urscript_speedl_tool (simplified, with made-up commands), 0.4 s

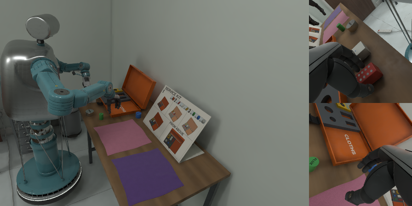R -191 612 1009, 0 100 0, 41 0 91, 60, tips 15 9 124, 21 84 125, 4 84 125. L -471 697 1345, 0 100 0, -52 0 85, 42, tips 16 -18 124, 21 -75 125, 4 -75 125. Base. Camera 730, 6 47 88, 99 -12 0

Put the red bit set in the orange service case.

right: speedl(in_tool([0.000, 0.000, 0.000, 0.00, 0.00, 0.00]), a=5)
right: rq_move(96)
right: set_thumb([0.000, 0.000, 0.000])
right: set_index([0.000, 0.000, 0.000])
right: set_middle([0.000, 0.000, 0.000])
left: speedl(in_tool([0.000, 0.000, 0.000, 0.00, 0.00, 0.00]), a=5)
left: rq_move(181)
left: set_thumb([0.000, -0.008, 0.000])
left: set_index([0.000, 0.010, 0.000])
left: set_middle([0.000, 0.009, 0.000])
set_base([0.000, 0.000, 0.000])
